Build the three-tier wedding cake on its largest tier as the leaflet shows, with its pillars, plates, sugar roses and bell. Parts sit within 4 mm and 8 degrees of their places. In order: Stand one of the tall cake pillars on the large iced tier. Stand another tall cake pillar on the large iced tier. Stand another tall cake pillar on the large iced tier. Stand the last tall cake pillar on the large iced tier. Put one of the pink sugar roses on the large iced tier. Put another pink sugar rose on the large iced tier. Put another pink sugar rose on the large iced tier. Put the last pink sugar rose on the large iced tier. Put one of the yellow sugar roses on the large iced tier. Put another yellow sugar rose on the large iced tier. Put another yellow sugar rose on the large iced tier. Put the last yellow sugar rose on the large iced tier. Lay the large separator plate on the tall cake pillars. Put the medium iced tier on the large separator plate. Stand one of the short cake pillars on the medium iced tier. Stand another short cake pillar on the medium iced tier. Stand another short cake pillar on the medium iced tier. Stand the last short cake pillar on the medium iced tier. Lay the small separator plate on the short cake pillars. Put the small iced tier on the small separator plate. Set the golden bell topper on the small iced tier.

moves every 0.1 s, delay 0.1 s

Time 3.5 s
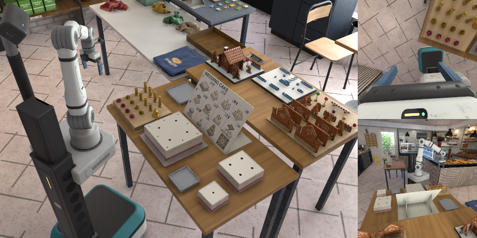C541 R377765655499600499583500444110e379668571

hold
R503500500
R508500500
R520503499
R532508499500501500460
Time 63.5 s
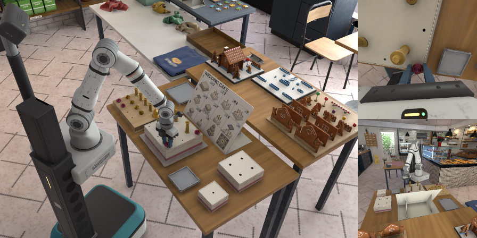C541 R485808551500600500574500433029e424678557

R499507500
hold
R500501500
hold
R500501500500500500515
hold
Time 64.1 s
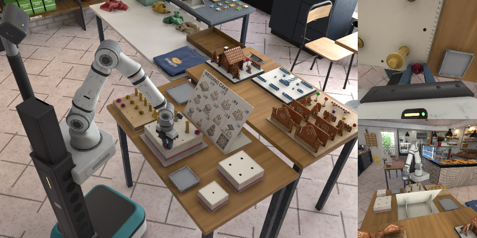C541 R485810551500600500574500433029e426679557

hold
hold
hold
hold
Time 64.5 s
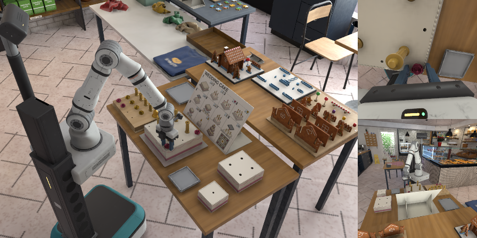C541 R485811551500600500574500433044e426680557

R500499500
R500494500
R500486500
R500472500
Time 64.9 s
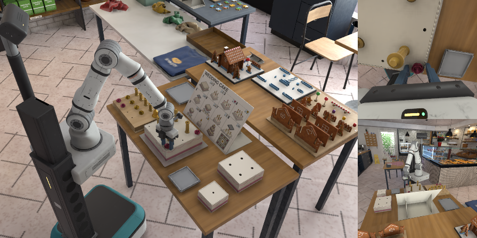C541 R485809551500600500574500433044e426679557

R498461502
R492458510
R486462520
R478475532
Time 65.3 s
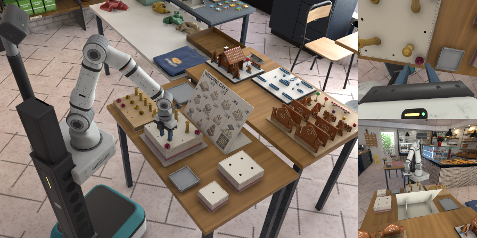C541 R483794554501600500574500433044e415674558

R472487540
R469495544
R469498544
R468499545
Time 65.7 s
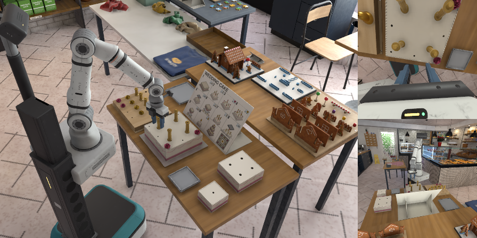C541 R471788571501600499574499433044e401670563

R468499545
R468499545
R468499545
R468500545
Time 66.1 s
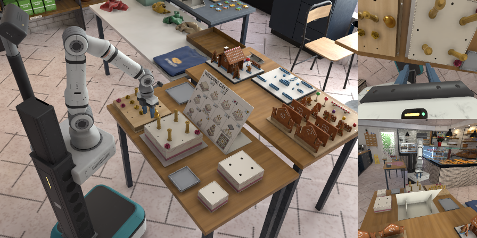C541 R458788589501600499574499433044e392669565

R468500546
R468501546
R468502546
R468504545
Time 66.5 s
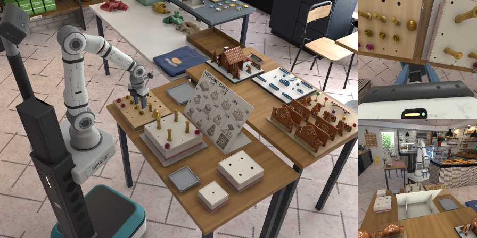C541 R445788608501600499574499433044e388668566

R468506546502500501500
R468508546
R469510545
R469513544
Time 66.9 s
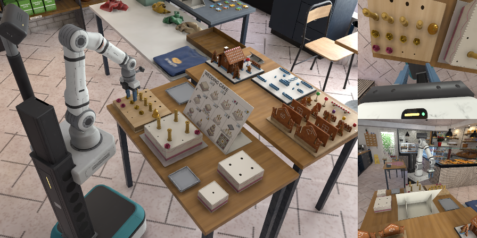C541 R432790627500600499574499433044e389669572

R470517544
R471524541
R474531537
R480539529
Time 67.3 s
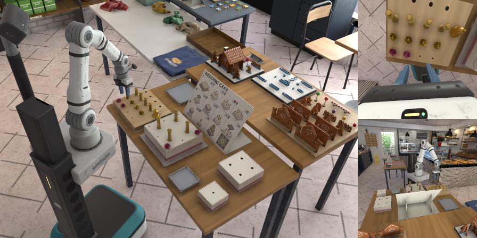C541 R419798644500600499574499433044e391671584

R486544521
R493540511
R498530504
R500518500
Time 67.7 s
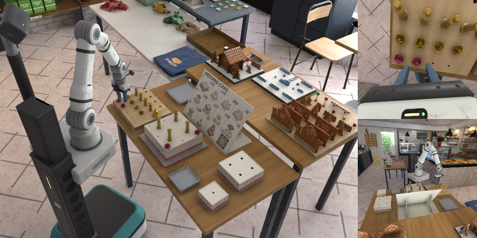C541 R415815651500600499574499433044e395678602

R500508500
hold
R500500500
R500500500
hold
R500501500
R500503500
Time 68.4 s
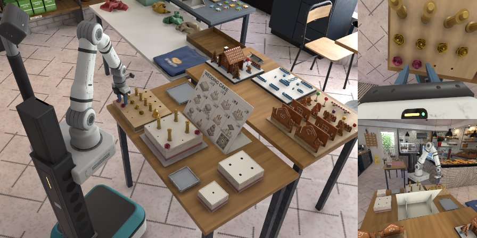C541 R415818651500600500574500433044e397680606

R499507500
R499512500
R499516500
R500514500
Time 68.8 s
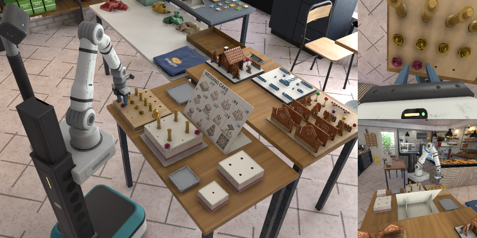C541 R414821651500600500574500433044e398682608

R500510500
hold
R500501499
hold
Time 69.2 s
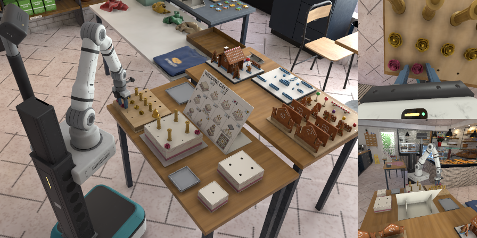C541 R414825652500600500574500433044e399684612

R500500500500500500493
hold
hold
hold
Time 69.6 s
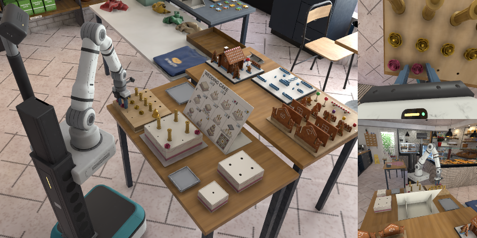C541 R414825652500600500574500433042e399684612

R500500500500500500493
hold
R500500500500500500493
hold
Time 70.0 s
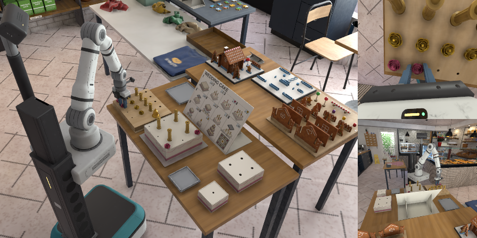C541 R414825652500600500574500433030e399684612

R500500499500500500493
hold
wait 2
R500493500
R500485500
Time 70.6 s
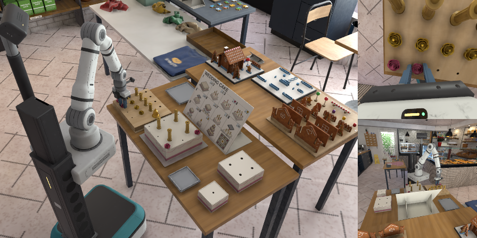C541 R414825651500600500574500433029e399684612

R500476500
R501472500
R507475497
R516480493
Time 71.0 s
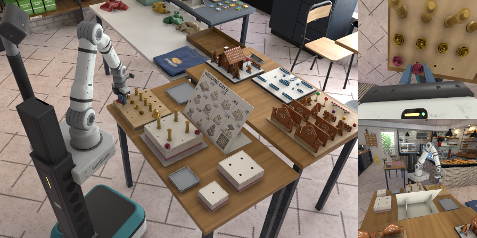C541 R414817651500600500574500433029e397680605

R530482488
R541481484
R548481481
R550483479
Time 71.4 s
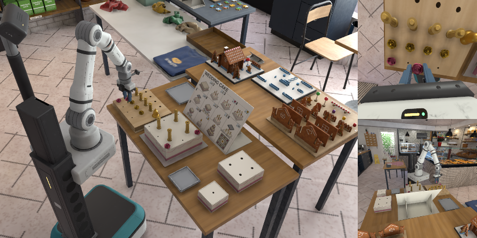C541 R426808647499600500574501433029e399676596

R551483479
R551484479
R552484479
R552485478
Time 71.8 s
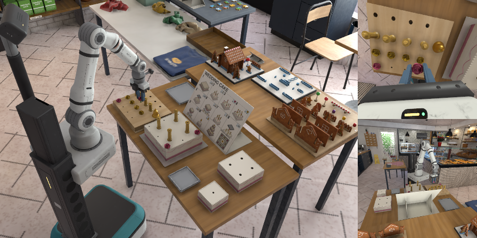C541 R446801638499600501574501433029e404675589

R552485478
R552486479499500499500
R552487479
R552488479
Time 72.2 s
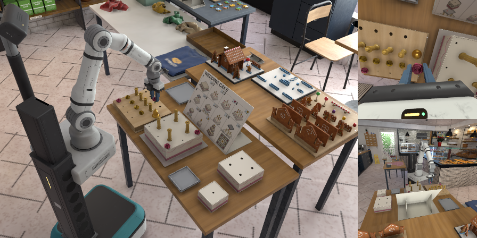C541 R468795629499600501574501433029e412676585

R552490478
R551493479
R544500482
R533507487
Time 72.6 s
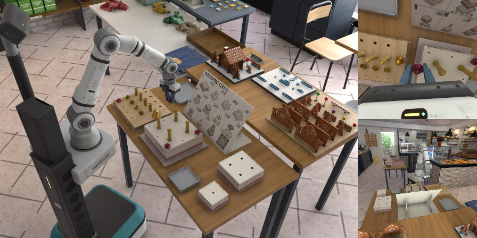C541 R489790620500600500575501433029e422680583

R518515493
R506519498
R500515499
R500507500
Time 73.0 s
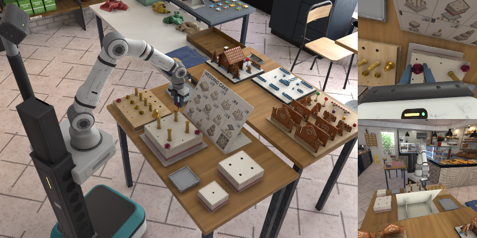C541 R498796616500600500574500433029e429684584

R500502500
hold
hold
hold
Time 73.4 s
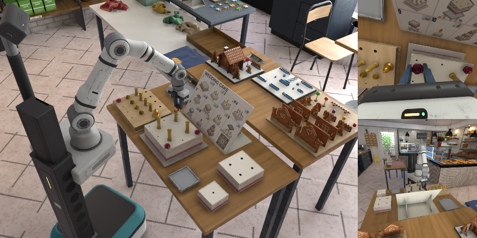C541 R498798616500600500574500433029e430685584

R499505500
R499510500
R499515500
R499516500
R499517500
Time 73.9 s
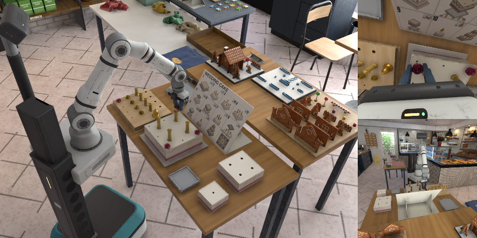C541 R498802616500600500574500433029e432686585

R500518500
R500516500
R499513500
R499507500
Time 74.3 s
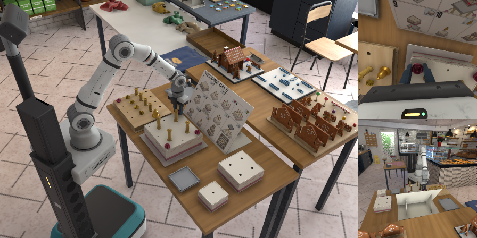C541 R498809616500600500574500433029e435688587

hold
hold
R499501500500500501515
hold
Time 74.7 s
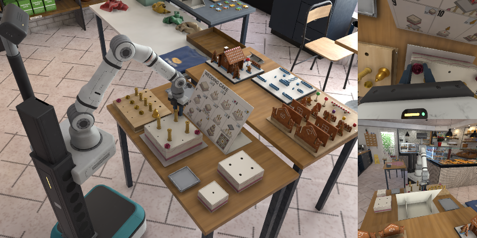C541 R498810616500600500574500433029e436689587

hold
hold
R500496500
R501490500
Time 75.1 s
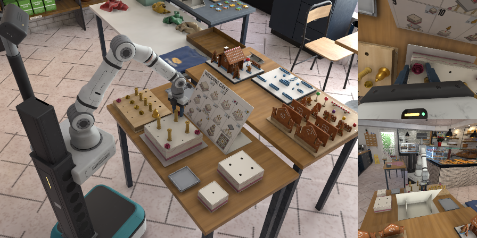C541 R498811616500600500574500433044e436689587

R498480501
R493470503
R481468509
R467475517
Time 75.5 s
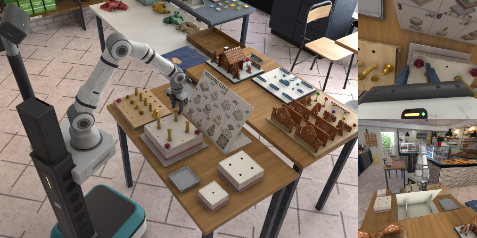C541 R496801617500600500574500433044e432686585

R456485523
R451494525
R450500525500502500500
R450505526500505500500
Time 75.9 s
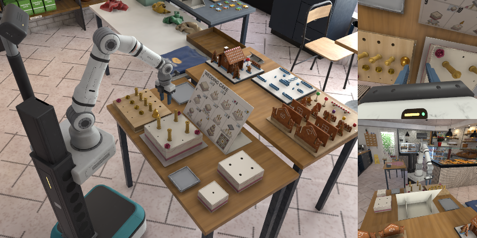C541 R478796627500600500574500433044e419679586

R450508526500508500500
R450509525501510501500
R450510525501512501500
R450511525501512501500
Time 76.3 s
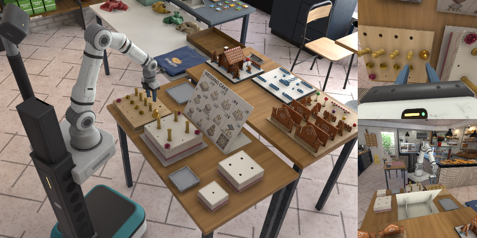C541 R457799638500600500565500424044e410677589

R450512526500512500500
R451512526500513501500
R452513525501515501500
R453513524501517501500
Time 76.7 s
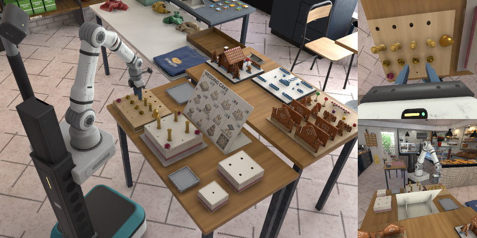C541 R436804649500600499550499414044e403677595

R457511522501515501500
R463509520501511501500
R465510518501507500500
R462511519500503500500
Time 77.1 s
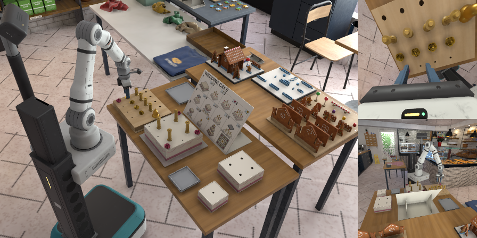C541 R419809657500600500533500406044e397678601

R465511518
R475509514
R487511507501501501500
R495514502
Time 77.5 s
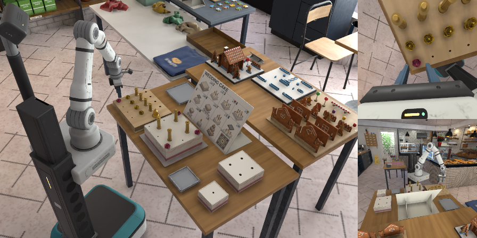C541 R407813664501600500532499405044e392681608

R499514500
R500509500
R500504500
hold
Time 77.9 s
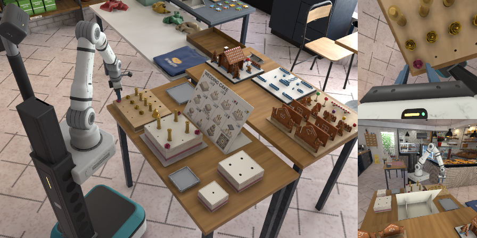C541 R406818664500600500531500405044e393683612

hold
hold
R500503499
R499507498
R499513498
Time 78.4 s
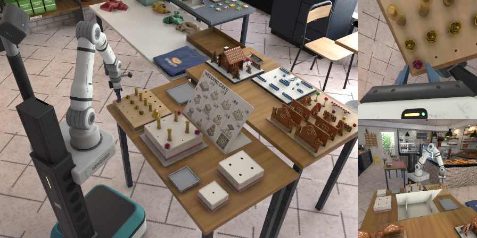C541 R406819664500600500531500405044e393683612

R499516499
R500514499
R500509500
R500504500
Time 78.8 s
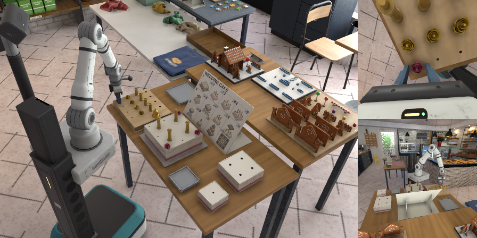C541 R406825664500600500531500405044e394686616

hold
hold
R500500500500500500493
hold
hold
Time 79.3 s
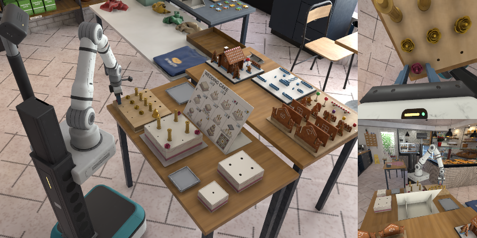C541 R406825664500600500531500405044e394687617

hold
R500500500500500500493
hold
R500500500500500500493
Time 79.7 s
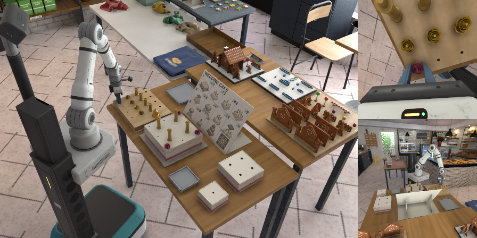C541 R406826664500600500531500405030e394687617

hold
R500499500500500500493
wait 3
R500494500
R500486500
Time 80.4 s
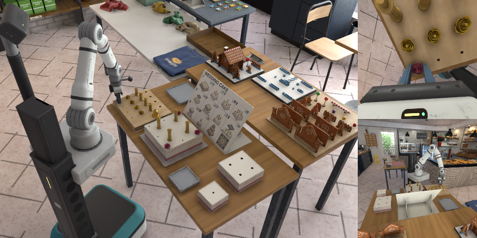C541 R406825664500600500531500405029e394687617

R500477499
R501472498
R504475494
R510480487
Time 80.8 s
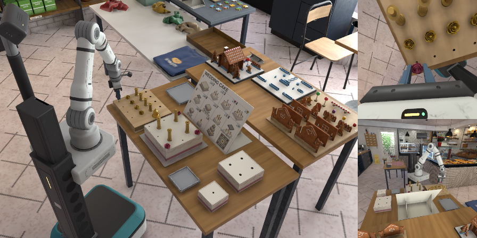C541 R406815663500600500531500405029e393682611

R519482475
R526481465
R530481459
R531482457
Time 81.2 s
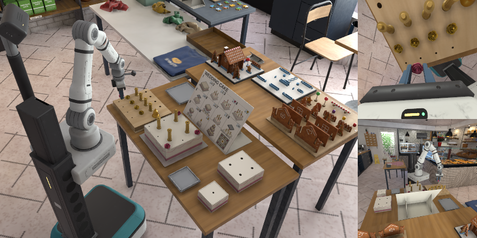C541 R415808652500600501531501405029e394677599

R532483456
R532483455
R533484455
R533484455
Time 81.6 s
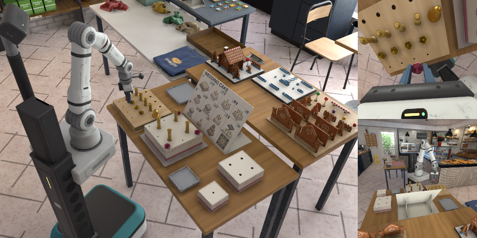C541 R428800634499600501531501405029e394672584

R533485455498500499500
R533485455
R533487455
R533488455
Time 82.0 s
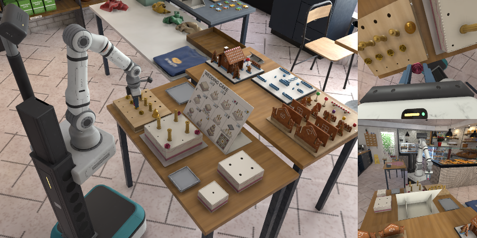C541 R441794615500600501531501405029e392669573

R534490455
R533492456
R528499463
R521507472
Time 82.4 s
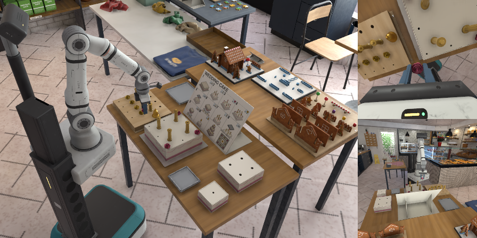C541 R455790597500600501531501405029e392669567

R512516484
R505520494
R501515499
R500507500
